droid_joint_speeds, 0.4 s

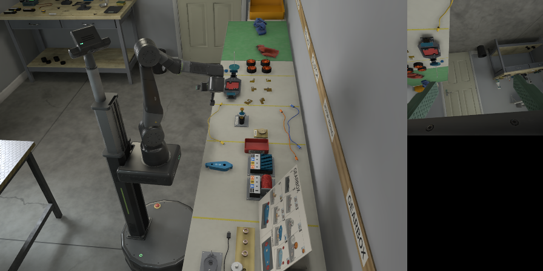R joints -27 13 97 59 76 85, 313 303 362, -33 77 -55, -94 -32 13, 110. Torso joints 533. Base. Camera 600 -1305 1350, -16 76 -63, 99 16 -5

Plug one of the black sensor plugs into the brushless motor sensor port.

[0.00, 0.00, 0.00, 0.00, 0.00, 0.00, 0.00, 0.000, 0.059, -0.230, 0.059]
